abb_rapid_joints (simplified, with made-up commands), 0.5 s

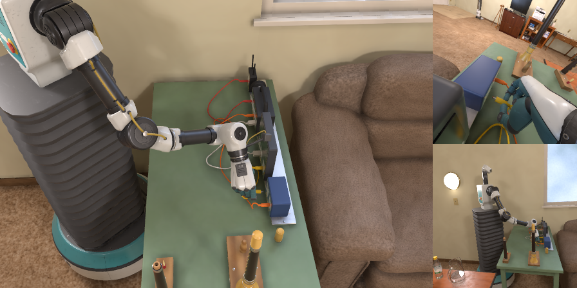R joints 0 35 64 -5 -79 135, 279 -644 799, 19 -22 -96, -68 -73 3, 1, tips 19 35 106, 19 56 108, 7 45 63, -10 43 56, -22 42 51. Torso joints 449. Base. Camera -334 -1082 1922, 46 46 -76, 72 -69 1
MoveAbsJ [-0.1,35.2,64.3,-4.5,-79.0,135.2], v10, fine, tool0;
g_MoveTo 0.8;
Set_thumb [18.7,34.5,106.2];
Set_index [18.9,56.0,107.6];
Set_middle [6.5,44.7,63.0];
Set_ring [-9.8,43.0,56.0];
Set_little [-21.9,41.8,50.7];
Set_torso [449.3];
Set_base [0.0,0.0,0.0];

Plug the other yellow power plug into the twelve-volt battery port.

MoveAbsJ [2.2,34.9,61.4,-5.3,-77.8,134.3], v30, fine, tool0;
g_MoveTo 0.0;
Set_thumb [19.5,38.7,104.8];
Set_index [19.6,52.0,105.7];
Set_middle [6.5,44.7,62.9];
Set_ring [-10.0,42.8,55.8];
Set_little [-21.4,41.9,50.9];
Set_base [0.1,0.0,0.0];
